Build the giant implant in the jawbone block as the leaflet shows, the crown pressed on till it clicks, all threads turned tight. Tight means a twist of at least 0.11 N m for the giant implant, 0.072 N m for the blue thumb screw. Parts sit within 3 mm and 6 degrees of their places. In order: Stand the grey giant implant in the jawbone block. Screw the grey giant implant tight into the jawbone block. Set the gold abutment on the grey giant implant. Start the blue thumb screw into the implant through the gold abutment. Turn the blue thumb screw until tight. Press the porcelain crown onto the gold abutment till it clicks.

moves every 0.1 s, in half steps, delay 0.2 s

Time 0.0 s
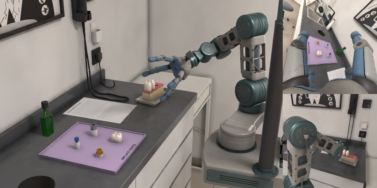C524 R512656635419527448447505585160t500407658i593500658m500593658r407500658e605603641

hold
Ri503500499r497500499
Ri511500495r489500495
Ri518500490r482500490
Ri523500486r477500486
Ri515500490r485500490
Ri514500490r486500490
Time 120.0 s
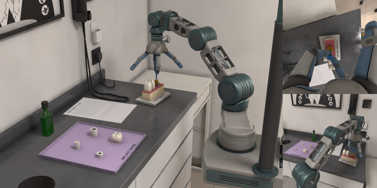C524 R514680730500600501511501401013t500485657i623500639m500517656r377500638e562625677

hold
R500502500
R500504500
R500508500
R500510500
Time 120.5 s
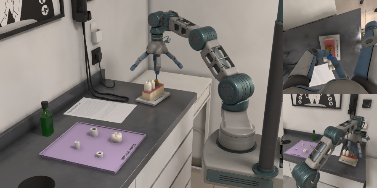C524 R514681730500600501511501401013t500485657i623500639m500517656r377500638e562625677

R500512500
R500510500
R501510499
R500512500
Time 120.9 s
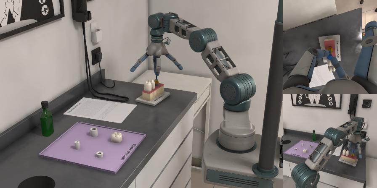C524 R514683730500600501511501401013t500485657i623500639m500517656r377500638e563628678

R500510500
R500510500
R500510500
R500510500
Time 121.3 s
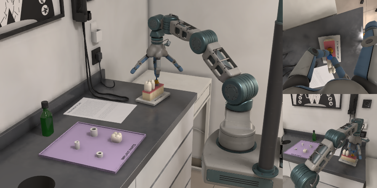C524 R514685730500600501511501401013t500485657i623500639m500517656r377500638e564630679

R500512500
R500512500
R500510500
R500508500
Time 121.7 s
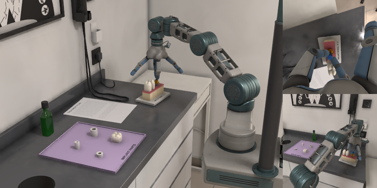C524 R514687730500600501511501401013t500485657i623500639m500517656r377500638e564632679

R500508500
R500506500
R500504500
R500504500
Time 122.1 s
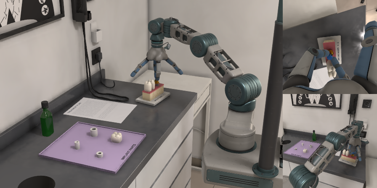C524 R514689730500600501511501401013t500485657i623500639m500517656r377500638e564634680

hold
R499504501
hold
hold
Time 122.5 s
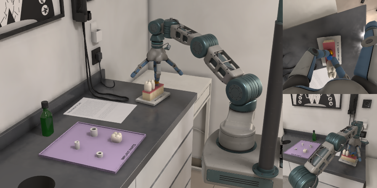C524 R514690730500600501511501401012t500486656i623500639m500517656r377500638e565634680

R500502500500504500500
R500502500500514500500
R500502500500552500500
R500502500500594500500
R500502500500614500500
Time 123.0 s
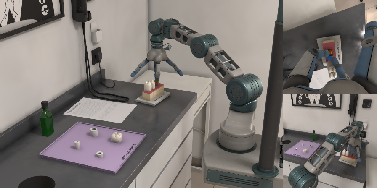C524 R514690730500600501495501400012t500486656i623500639m500517656r377500638e565635679

R499502499500618500500e494534500
R499502499499620499500
R499502499500620500500e493528505
R499502499500620500500
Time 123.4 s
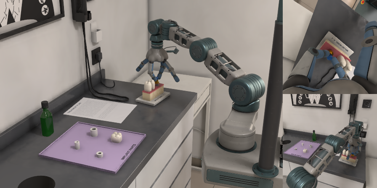C524 R514690729500600501422501437012t500486656i623500639m500517656r377500638e563640679

R500502500500620500500e494516503
R499502499500620500500
R500502500500620500500
R499502501499618501500
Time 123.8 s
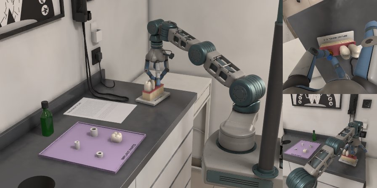C524 R514690729501600501402500518012t500485656i623500639m500517656r377500638e563643679

R499502501499618501500e496506502
R499502501500618500500
R499502501500618500500e499506501
R499502501500618500500
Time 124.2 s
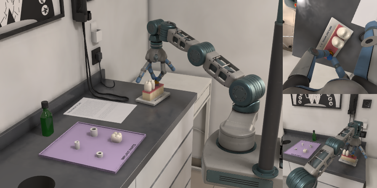C524 R513690729500600500450500586012t500485657i623500639m500517656r377500638e562643679

R499502501499618501500
R501502501499618501500e497494500
R501502501500618500500e499494501
R501502501500618500500
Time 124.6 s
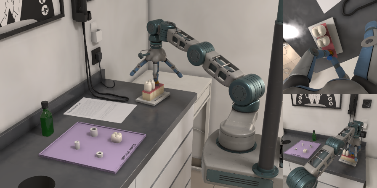C524 R513690730499600500533500594012t500485656i623500639m500517656r377500638e561643679

R501502501500618500500e504494498
R501502501500618500500
R501502501500618500500e503490500
R501502501500618500500
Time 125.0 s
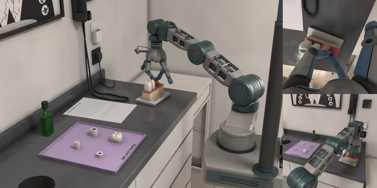C524 R513690730500600500593500536012t500485656i623500639m500517656r377500638e562641679

R501502501500610500500e504494498
R500502500500570500500
hold
hold
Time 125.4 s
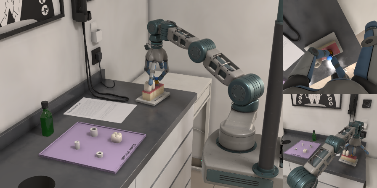C524 R514690730500600500594500465012t500485656i623500639m500517656r377500638e562640679

hold
R499502499t500503499i502500499m500495498r498500499
R500500497t500501500i499500500m500501500r501500500
R500498497500494500500t500499500i499500500r501500500
R500498497500484500500m500501500
R501498496500446500500
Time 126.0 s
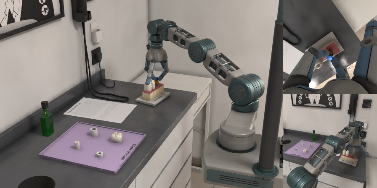C524 R514690730500600500593501464014t500485657i623500638m500518657r377500638e563639679

R500498497500406500500
R501498499500384500500i502500499r498500499e500496500
R500498500501380499500t500501499m500499500
R500500500501380499500
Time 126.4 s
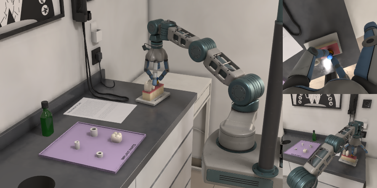C524 R513689730500600500599500510016t500483657i621500640m500518657r379500640e563638678

R501500501500380500500t500501499
R500500500499380499500
R501500499499382499500t500502499
R501500501500382500500m500499499
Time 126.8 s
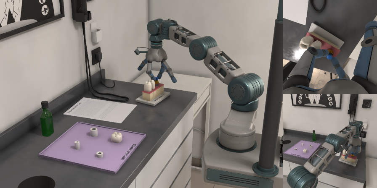C524 R513689730500600501555499583016t500483657i623500638m500518657r377500638e564635680

R501500501500382500500
R500500500499382499500
R500500500499382499500t500502499m500499500
R499500501499380501500
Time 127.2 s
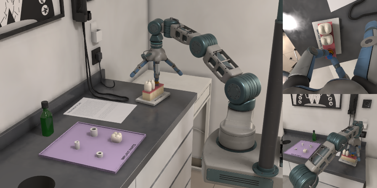C524 R513689730500600501472499596016t500483656i623500638m500518656r377500638e564634683

R500500500499380501500t500503499
R500500500499382499500
R499500501500382497500
R497500500500382500500m500498499
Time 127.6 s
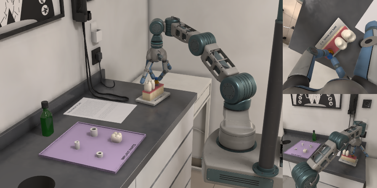C524 R514689730500600500408499540015t500484656i623500638m500518657r377500638e562633685

R499500499500382500500
R500500500500380500500
R499500499500380500500e492500500
R499500499500382500500e498500496
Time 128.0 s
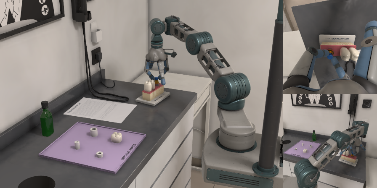C524 R514689730500600500410500456015t500484656i623500638m500518657r377500638e559633688

R500500500501382499500m500497499e500500497
R499500499501380499500e501500499
R500500500500380500500
R500500500500380500500t500503500e500500500
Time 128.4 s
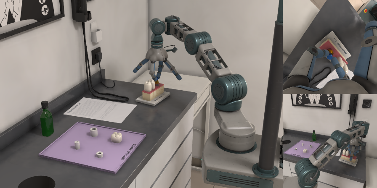C524 R514689730500600500476500403015t500484656i623500638m500517656r377500638e559633687

R499500499500388500500
R501500499500428500500e504500498
hold
Rt500503498
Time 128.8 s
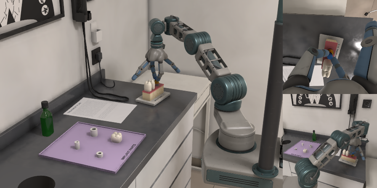C524 R514689730500600500555500416015t500483658i623500638m500517657r377500638e558633687

hold
hold
R501500499500504500500
R500502500500514500500t500506498i497500503m500494497r503500503
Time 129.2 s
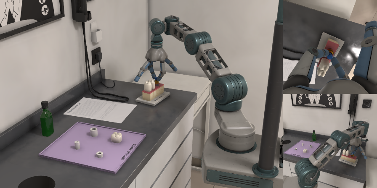C524 R514689730500600500559500419015t500484657i623500638m500517657r377500639e559633687

R500502500500552500500i494500505r505500505
R500502500500592500500t500505498i493500505r507500505
R501500499500614500500i493500505r507500505
R500500500500618500500i493500505r507500505
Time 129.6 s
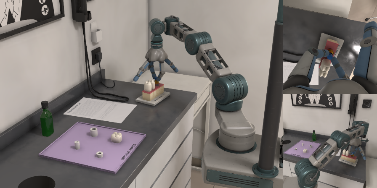C524 R514689730500600500537500407013t500484657i620500642m500517656r380500642e560633686

R499502499500618500500r507500505
R499502499500618500500i495500504r506500504
R500500500500618500500i495500504r507500504
R500500500500618500500i495500504r506500504
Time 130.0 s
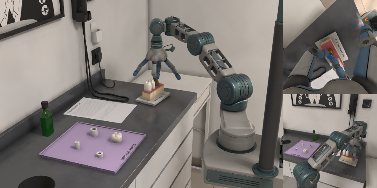C524 R514690730500600500453500412013t500484657i612500647m500517656r388500648e562633684

R500502500500618500500i493500504r505500503
R500502500501616501500i494500503r504500503
R499500501501616501500
R499500501500614500500
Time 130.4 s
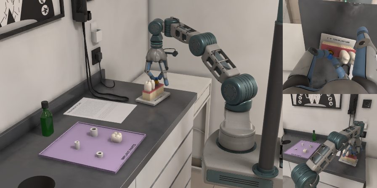C524 R514690730500600500402500478013t500484657i606500652m500517656r395500652e564634681

R499502501500604500500
R497500500500592500500
R499500501500588500500
R499502501500598500500
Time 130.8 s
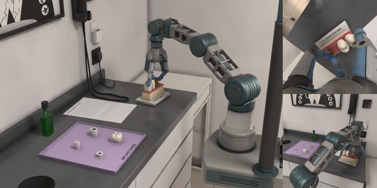C524 R514690730500600500416500554013t500484657i603500652m500517656r397500653e564633679

R500500500501610499500e484504485
R500500503500616500500
R501502501501618501500
R501502501503618500500
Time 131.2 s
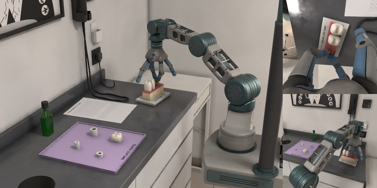C524 R514690730500600500475500597014t500484657i603500653m500517656r397500653e560634677

R500502500501618499500
R500502500500618497500
R501502501500616500500
R501502501501616499500
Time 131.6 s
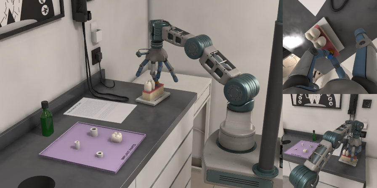C524 R514690730500600500558500581013t500484657i603500653m500516656r397500653e555634676

R501500501501618499500
R500502500501618499500
R501500499500602500500
R501500499500560500500
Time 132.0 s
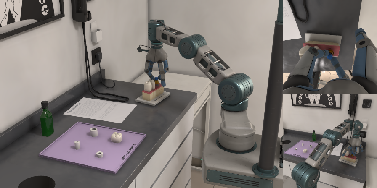C524 R514690730500600500600500509013t500484657i603500653m500516656r397500653e549634676

hold
Rt500504498i499500501m500496498r501500500
Rt500504499i501500500m500497499r499500499
Rt500503499i502500499r498500499
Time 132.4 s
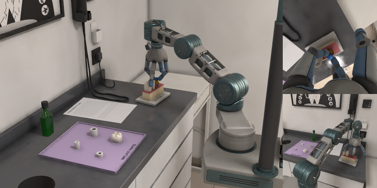C524 R514690730500600501596501472014t500484657i603500653m500516656r397500653e546634676

Rt500502499i501500499m500498499r499500500
Rt500500499i499500500m500501500r501500501
Rt500498500m500503500
Rt500498500
Rm500501500
Rm500499500
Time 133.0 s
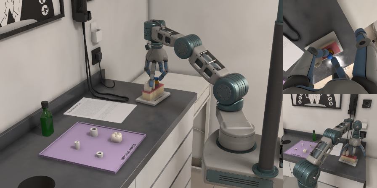C524 R514690730500600501596500472017t500482657i603500653m500518656r397500653e547634676

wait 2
R500498500500480500500t500499500m500501500
R500496500500456500500m500501500
R500492500500424500500t500498500i506500497r494500496
R499488501500398500500i511500494m500502501r488500492
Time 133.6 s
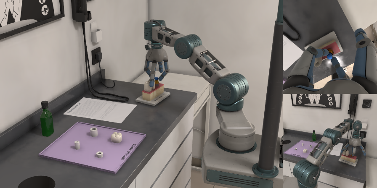C524 R514690730500600500598500482019t500481657i603500653m500518656r397500653e548633676

R500490500500386500500i512500492m500502501r486500491
R500492500500384500500t500499500i513500491m500502501r487500490e538494497
R500494500500384500500i511500491m500502501r490500492
R500496500500384500500i508500493r493500494
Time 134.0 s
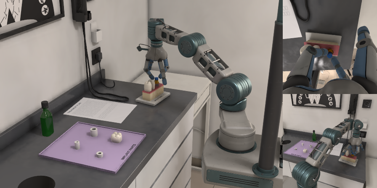C524 R514688730500600500585500553022t500479657i613500647m500520657r385500646e554631675

R499500501499382501500i505500496
R499500501499382501500
R501498501500384500500
R500498500500386500500r499500499
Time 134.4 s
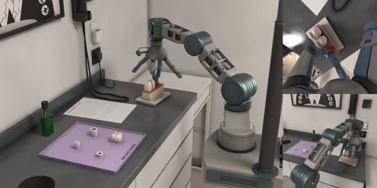C524 R513688730500600500515500599024t500478657i623500639m500521658r377500639e559631675

R496496499499402501500e518522516
R499498501499418501500
R503500503500424500500
R500502500500414500500
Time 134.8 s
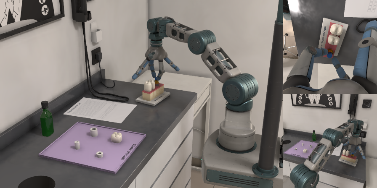C524 R513687729500600500442500582024t500478657i624500638m500521658r376500638e563632678

R499502499500398500500
R500500500500386500500
R500500500500382500500
R500500497499384499500
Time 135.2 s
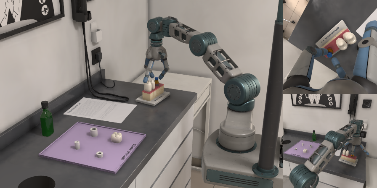C524 R514687730500600501404500527024t500478657i624500638m500521658r376500638e564632680

R500498497499384499500
R500498500500384500500
R500500500500384500500
R503500500500382500500
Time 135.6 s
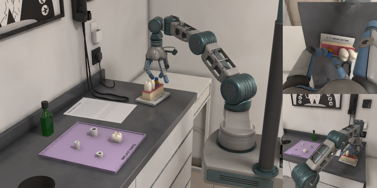C524 R513687729500600500417500444024t500478657i624500638m500521658r376500638e563631683

R500500500499382499500
R500502500499384499500
R500506500500384500500
R500508500500384500500
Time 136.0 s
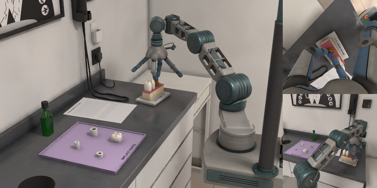C524 R514687730500600500488500401024t500478657i624500638m500521658r376500638e560631685

R503508500500384500500e493506507
R499510499500382500500e503508503
R500508500500386500500e499508504
R501504501500422500500e496504504
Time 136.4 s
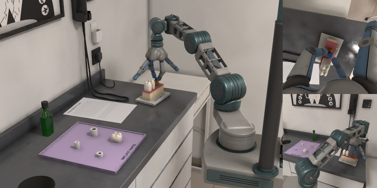C524 R514689730500600500567500426024t500478657i624500638m500521658r376500638e558633687

R497502500500466500500
hold
hold
hold
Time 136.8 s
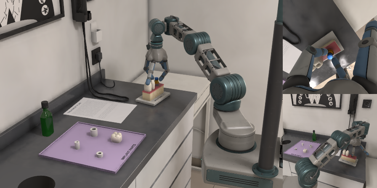C524 R514690730500600500594500465024t500478657i624500638m500521658r376500638e558634688

R500498500t500505500m500495500
R500498500500502500500
R500498500500504500500t500505500m500494500
Rt500505500m500494500
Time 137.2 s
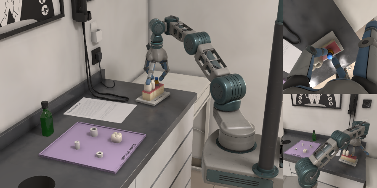C524 R514689730500600500593500464020t500481658i624500638m500519658r376500638e558633687

R500500500500506500500t500501499m500498499
R500500500500516500500t500503498i498500501m500495497r502500502
R500500500500554500500i496500503r504500503
R500500500500596500500t500505498i495500505m500493497r505500504
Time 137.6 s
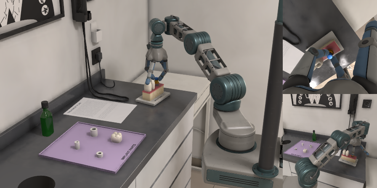C524 R514689730500600500592500460015t500483658i624500638m500517658r376500638e558633687

R500500500500618500500i494500505r505500504
R500500500500622500500t500504499i494500505r507500505
R499500499500622500500
R499500499500622500500i495500503r505500504
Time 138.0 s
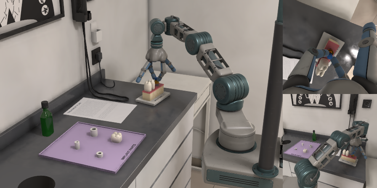C524 R514690730500600500545500411013t500484657i618500643m500516658r381500643e560633686

R500500500500622500500
R500500500500622500500
R500500500500622500500i499500501r502500501
R499500501501622499500
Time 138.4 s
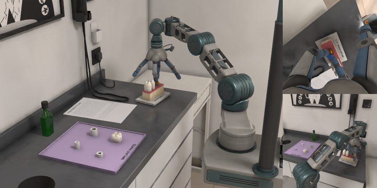C524 R514689730500600500459500409014t500484658i612500647m500516658r387500647e563633684

R499500501501622499500
R500500500501620501500
R500500500501620501500
R499500501500620500500e492510482
